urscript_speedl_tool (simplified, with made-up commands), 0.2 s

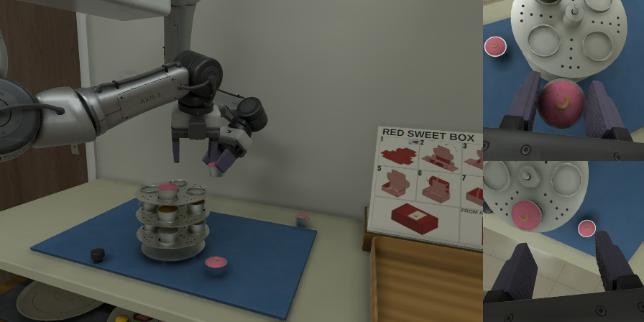R -96 149 694, -7 95 29, 97 0 23, 64. L -61 205 845, -55 71 -45, -63 0 78, 48. Base. Camera 426, 1 23 97, 100 -4 0

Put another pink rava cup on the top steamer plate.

right: speedl(in_tool([-0.060, 0.058, 0.040, -0.14, 0.58, 0.36]), a=5)
right: rq_move(82)
left: speedl(in_tool([0.137, 0.174, 0.027, 0.00, 0.00, 0.00]), a=5)
left: rq_move(131)
set_base([0.000, 0.000, 0.00])
